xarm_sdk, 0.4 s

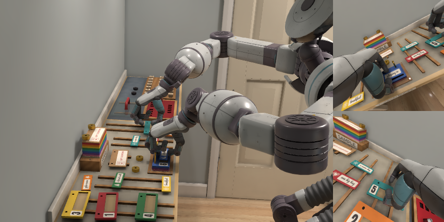R 750 -100 23, -1 14 -99, 100 4 -1, 12, tips 24 35 133, 26 81 135, 9 54 93. L 668 180 30, 0 -15 -99, -100 0 0, 11, tips 25 -35 133, 26 -78 136, 9 -55 85. Base. Camera 616 1489 681, 3 -94 -35, -100 -5 4
right.set_servo_cartesian([750.0, -99.6, 22.6, -179.6, -8.3, 92.4])
right.set_gripper_position(88)
right.move_thumb(24.3, 35.0, 133.1)
right.move_index(25.9, 81.0, 135.0)
right.move_middle(8.8, 54.3, 92.9)
left.set_servo_cartesian([667.5, 180.1, 30.2, -179.8, -8.6, -89.9])
left.set_gripper_position(77)
left.move_thumb(24.5, -35.3, 133.3)
left.move_index(26.1, -77.8, 135.7)
left.move_middle(8.6, -55.0, 84.5)
base.move(0.0, 0.0, 0.0)

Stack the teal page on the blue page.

right.set_servo_cartesian([750.1, -99.2, 11.3, -179.6, -8.3, 92.4])
right.set_gripper_position(85)
right.move_thumb(24.2, 35.2, 133.0)
right.move_middle(8.8, 54.3, 93.0)
left.set_servo_cartesian([667.9, 179.4, 22.6, -179.8, -8.6, -88.9])
left.set_gripper_position(0)
left.move_thumb(24.5, -38.2, 132.3)
left.move_index(27.1, -73.8, 134.7)
left.move_middle(8.6, -55.0, 83.0)
